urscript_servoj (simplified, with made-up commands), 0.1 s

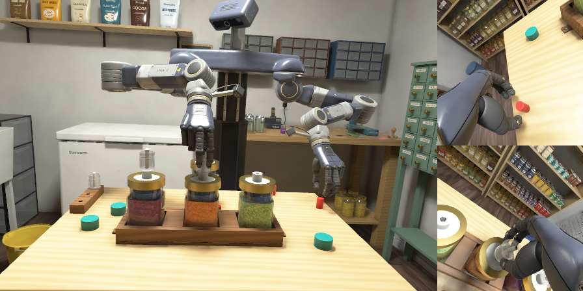R joints 36 92 -87 92 59 -71 62, 582 -122 1011, 3 2 -100, 100 0 3, 26, tips 14 24 124, 26 65 125, 4 66 124, -10 43 55, -22 42 51. L joints 78 76 -112 128 30 -70 77, 395 259 884, 0 -2 -100, -97 -24 1, 40, tips 15 -19 124, 23 -74 126, 6 -75 125, -10 -40 66, -21 -39 59. Torso joints 571. Base. Camera 1277 -132 1187, -98 6 -19, 5 100 5
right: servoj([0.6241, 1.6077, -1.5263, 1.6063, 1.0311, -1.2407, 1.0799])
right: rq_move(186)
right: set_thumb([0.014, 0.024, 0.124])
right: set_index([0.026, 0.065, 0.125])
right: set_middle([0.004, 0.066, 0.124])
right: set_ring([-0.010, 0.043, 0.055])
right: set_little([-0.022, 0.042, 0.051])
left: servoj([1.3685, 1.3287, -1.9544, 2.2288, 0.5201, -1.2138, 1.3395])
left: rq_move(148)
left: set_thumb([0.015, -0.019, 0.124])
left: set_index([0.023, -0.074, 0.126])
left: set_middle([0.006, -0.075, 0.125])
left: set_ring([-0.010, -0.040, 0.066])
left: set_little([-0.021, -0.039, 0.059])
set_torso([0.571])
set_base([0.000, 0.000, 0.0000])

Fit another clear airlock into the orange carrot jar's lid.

right: servoj([0.6245, 1.5960, -1.5612, 1.6033, 1.0201, -1.2162, 1.0924])
right: rq_move(225)
right: set_thumb([0.020, 0.066, 0.105])
right: set_index([0.021, 0.044, 0.117])
right: set_middle([0.005, 0.045, 0.115])
right: set_ring([-0.010, 0.043, 0.056])
left: servoj([1.3627, 1.3285, -1.9511, 2.2238, 0.5240, -1.2153, 1.3386])
left: rq_move(147)
left: set_ring([-0.010, -0.040, 0.065])
